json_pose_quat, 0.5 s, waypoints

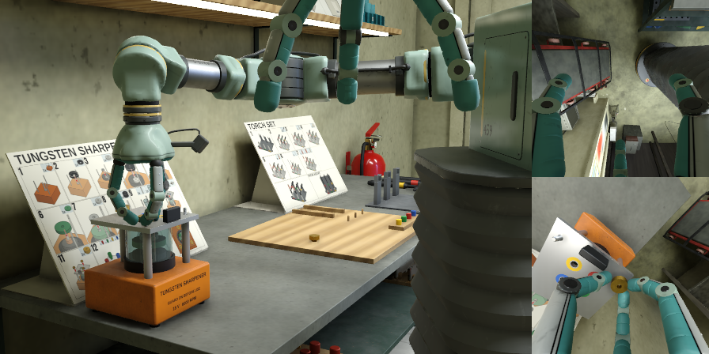R 622 -115 179, 0 0 -100, 34 94 0, 23, tips 0 -23 147, 8 15 144, -14 14 145. L 346 359 386, 0 0 -100, 0 -100 0, 142, tips 0 82 147, 71 -41 147, -71 -41 147. Base. Camera 411 849 397, 2 -99 -16, -100 -2 0
{"right": {"position": [0.622, -0.115, 0.179], "rotation": [0.001, 0.175, 0.985, 0.002], "gripper": 0.023, "thumb": [0.000, -0.023, 0.147], "index": [0.008, 0.015, 0.144], "middle": [-0.014, 0.014, 0.145]}, "left": {"position": [0.346, 0.359, 0.386], "rotation": [0.001, 1.000, 0.000, -0.001], "gripper": 0.142, "thumb": [0.000, 0.082, 0.147], "index": [0.071, -0.041, 0.147], "middle": [-0.071, -0.041, 0.147]}, "base": [0.000, 0.000, 0.000]}

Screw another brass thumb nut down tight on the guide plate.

{"right": {"position": [0.622, -0.115, 0.191], "rotation": [0.001, 0.156, 0.988, 0.001], "gripper": 0.024, "thumb": [0.000, -0.022, 0.147], "index": [0.016, 0.009, 0.146], "middle": [-0.019, 0.011, 0.146]}, "left": {"position": [0.345, 0.359, 0.386], "rotation": [0.001, 1.000, 0.000, 0.000]}}
